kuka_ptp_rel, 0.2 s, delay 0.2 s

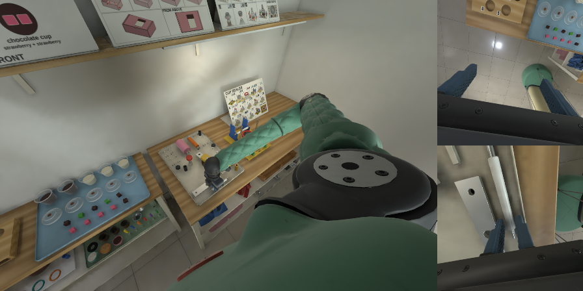R joints 60 62 -107 124 -129 65 -19, 470 -286 26, 0 0 -100, -100 -5 0, 20. L joints -7 109 13 104 109 -89 18, 625 636 593, 0 0 -100, 0 -100 0, 110. Torso joints 851. Base. Head -38 47. Camera 123 -47 830, 54 -42 -73, -61 -79 0

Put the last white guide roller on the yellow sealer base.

; hold
